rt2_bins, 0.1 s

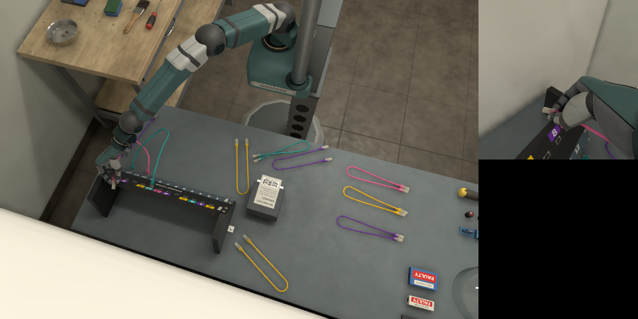R 452 732 1022, -22 55 -80, 93 36 -1, 1, tips 16 36 124, 16 59 126, 6 45 62. Base. Camera -131 929 2090, 16 -34 -93, -95 -31 -5

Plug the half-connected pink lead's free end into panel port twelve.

0 128 130 124 128 128 128 254 128 129 127 128 126 127 128 128 128 128 128 128
